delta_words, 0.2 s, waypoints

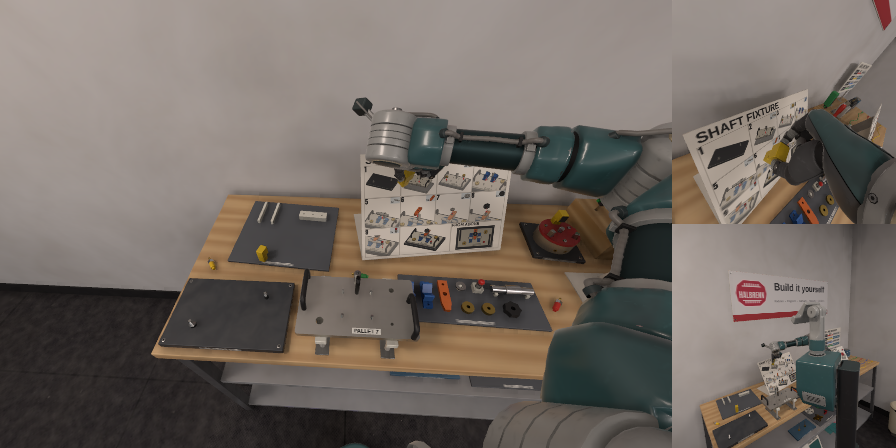R 164 375 503, 0 94 34, 84 -19 50, 13, tips 16 27 124, 16 65 125, 6 45 63, -10 43 56, -22 42 51. Base. Head -20 47. Camera 663, 0 73 68, 100 0 0

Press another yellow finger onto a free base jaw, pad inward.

R right 51 near 6 cw 1 tipright 2 close 13t502519495i503482494r500500500l500500500 B500500500
